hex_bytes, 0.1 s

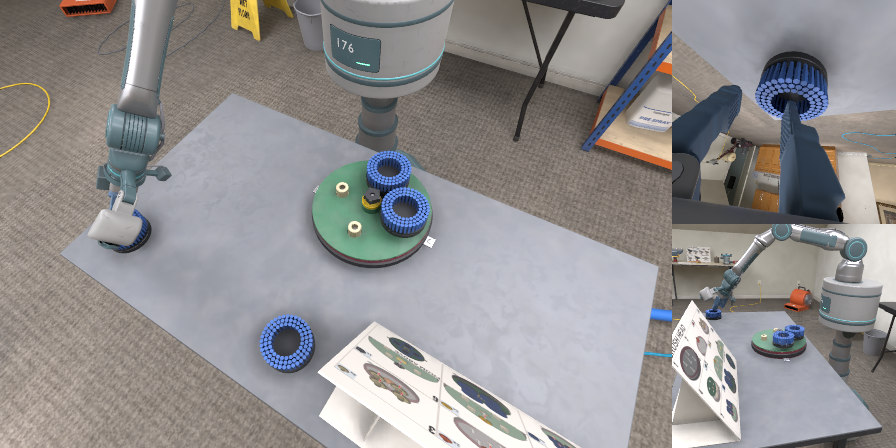R -508 629 408, -54 82 -18, 30 -1 -95, 51. Base. Camera 694, -4 86 51, 100 5 0

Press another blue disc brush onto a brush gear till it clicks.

81C7FE85D8008008006DB800800800
